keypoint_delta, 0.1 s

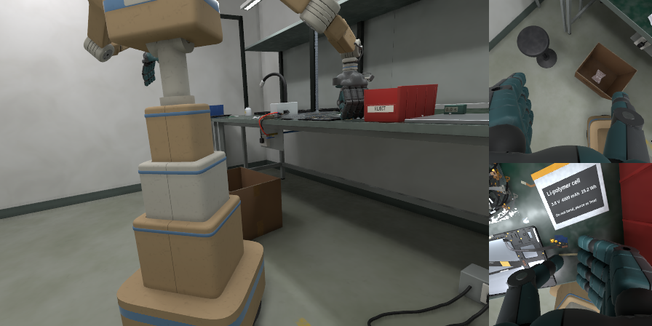R 464 66 1174, -1 100 1, 18 1 -98, 26, tips 0 -27 180, 43 24 183, 14 24 183, -14 24 183, -43 24 183. L -509 -205 1698, 13 90 42, 95 0 -30, 156, tips 0 97 180, 43 -93 183, 14 -93 183, -14 -93 183, -43 -93 183. Camera 858, -2 22 98, 100 7 0

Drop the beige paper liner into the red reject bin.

R500503500499501505501501496t500500499i500500500m500500500r500500500l500500500 L500500500500500500500500500i500500500m500500500r500500500l500500500
